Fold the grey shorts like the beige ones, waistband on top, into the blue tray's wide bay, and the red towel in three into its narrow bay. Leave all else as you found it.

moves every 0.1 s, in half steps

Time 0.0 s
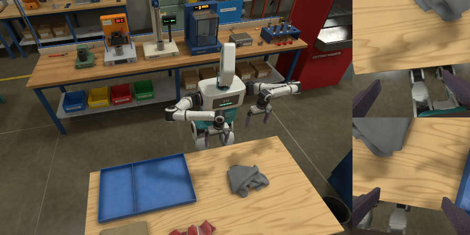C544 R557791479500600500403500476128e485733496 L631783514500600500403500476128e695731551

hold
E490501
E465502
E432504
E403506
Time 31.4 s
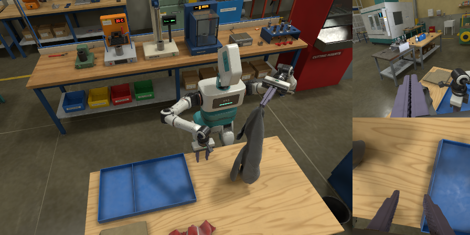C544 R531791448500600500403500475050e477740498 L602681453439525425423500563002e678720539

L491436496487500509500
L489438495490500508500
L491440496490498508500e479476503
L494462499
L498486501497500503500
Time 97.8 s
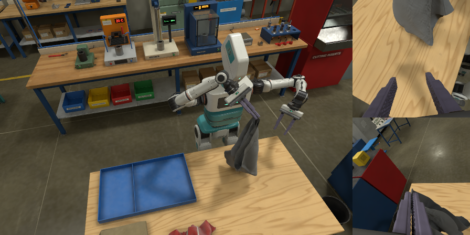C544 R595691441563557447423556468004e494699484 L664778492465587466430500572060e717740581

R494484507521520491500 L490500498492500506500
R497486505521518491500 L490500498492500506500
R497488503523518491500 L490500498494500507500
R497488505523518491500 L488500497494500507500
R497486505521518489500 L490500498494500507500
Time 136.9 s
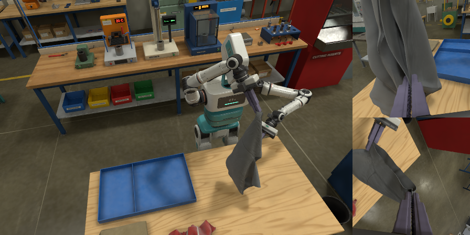C544 R593681440545576454565436458004e512679498 L605764452431536438433500574004e711741540

R457498483 L524472537511500488500
R457498483502502499500 L522470534512500486500e506462524
R461500482502504499500 L523468532512500486500e503466519
R464500481502504499500 L519468531511500488500e502470517
R463500483502504499500 L515468531511500488500
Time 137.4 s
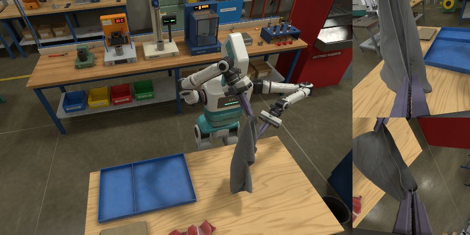C544 R582681435545577454562436454004e506681497 L611755461436550442433500574004e713731547

R465500483502504499500 L516466529511500488500
R467502482500504498500 L512464526511500488500
R469504482500504500500 L510462525513500489500
R469506482500504500500 L510460525513498491500
R469508482500504498500e479506501 L510458525513498491500
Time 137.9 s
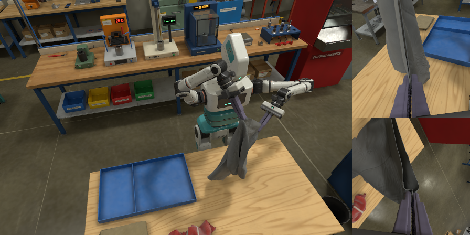C544 R573682430544577454560436451004e502683495 L614745468442563448432499573004e711724547

R469512482500504498500e477508501 L509458523513498491500
R472514481e478510499 L507456522513498491500
R474518481500502498500 L507456522513498491500
R476520482500504498500 L505454522513498491500
R478520482500504498500 L503456521511496490500
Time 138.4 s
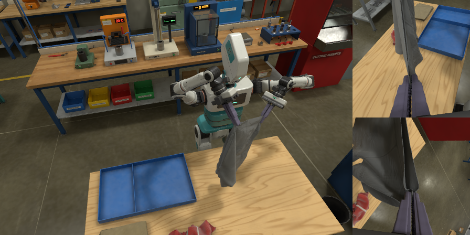C544 R566687425545577454557436449004e496686495 L616733474449573455431496572004e707714544

R480520481 L501456521511496490500e475456492
R480520481500504500500 L497458522513496491500
R481520479 L493460521514492493500
R483522477496504501500 L487460518514490495500
R483524477496504501500 L484460517514490495500
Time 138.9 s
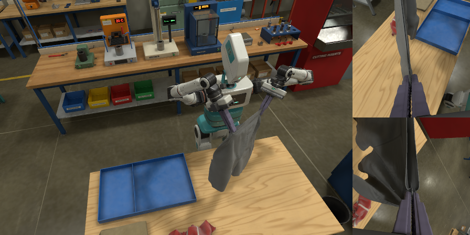C544 R562693421544576453556435448004e491690493 L614721480458582461426493567004e699703540

R485526478496504501500 L478460515514490495500
R485528476496504501500 L474460514512488495500
R488530474496506501500 L470462511512488495500
R488532474496506501500 L467462510513490497500
R490534473496504501500 L463462509513490497500e445456490
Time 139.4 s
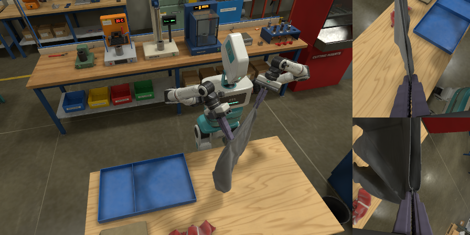C544 R559701415543575450554434448004e487694492 L607711483466588468419489558004e686691535

R492532473496504501500 L463462509511490497500
R494520482 L476476506507492498500
hold
hold
hold
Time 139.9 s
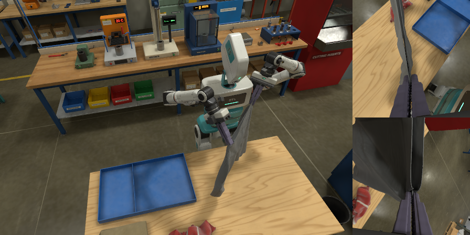C544 R559705412543574449554433448004e485696491 L601706484469591472416488553004e677685534

hold
hold
hold
hold
hold
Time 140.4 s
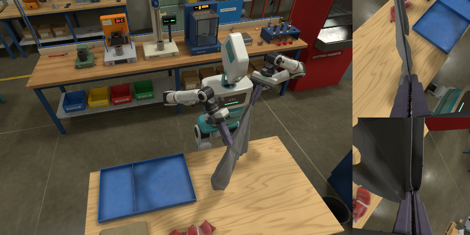C544 R559705412543574449554433448004e485696491 L601706484469591472416488553004e678685534

hold
hold
hold
hold
hold
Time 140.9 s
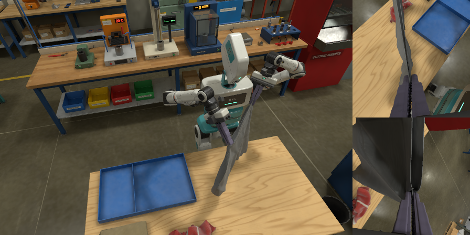C544 R559705412543574449554433448004e485696491 L601706484469591472416488553004e678685534

hold
hold
hold
hold
hold
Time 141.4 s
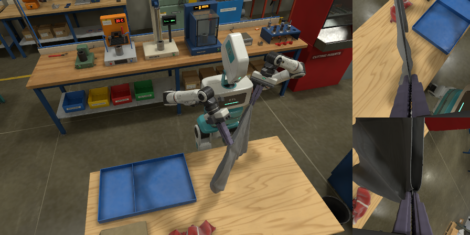C544 R559705412543574449554433448004e485696491 L601706484469591472416488553004e678685534

hold
hold
hold
hold
hold
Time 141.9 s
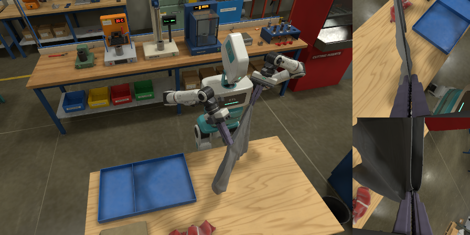C544 R559705412543574449554433448004e485696491 L601706484469591472416488553004e678685534

hold
hold
hold
hold
hold
